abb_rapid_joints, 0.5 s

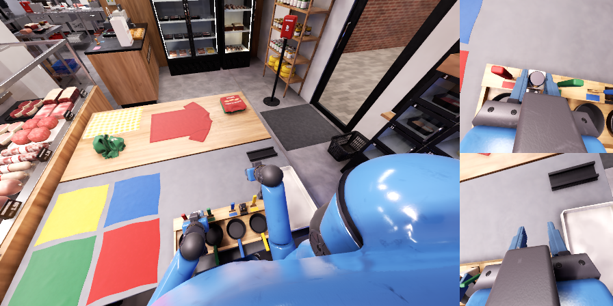R joints 9 -12 143 1 -93 -1, 438 -270 206, 61 -8 -79, -13 -99 0, 43. L joints -50 -21 128 -27 -75 41, 369 27 102, 66 -10 -74, -14 -99 0, 33. Torso joints 699. Base. Camera 102 -28 820, 60 -23 -77, -36 -93 0
T_ROB_R: MoveAbsJ [9.2,-11.8,143.3,0.8,-93.5,-1.2], vmax, fine, tool0;
T_ROB_R: g_MoveTo 43.2;
T_ROB_L: MoveAbsJ [-49.8,-21.1,128.0,-27.4,-74.8,41.3], vmax, fine, tool0;
T_ROB_L: g_MoveTo 33.5;
Set_torso [698.7];
Set_base [0.0,0.0,0.0];

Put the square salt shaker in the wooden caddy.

T_ROB_L: MoveAbsJ [-49.9,-21.5,126.0,-27.8,-72.7,42.5], vmax, fine, tool0;
T_ROB_L: g_MoveTo 0.0;
Set_base [0.1,0.0,0.0];
